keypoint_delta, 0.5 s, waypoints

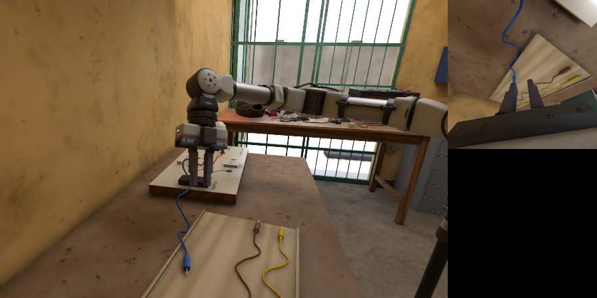R -45 233 484, 1 89 -45, 87 21 45, 22. Base. Camera 360, 1 31 95, 100 -3 0

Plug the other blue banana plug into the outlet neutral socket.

R467577458519455443529436418 B500500500
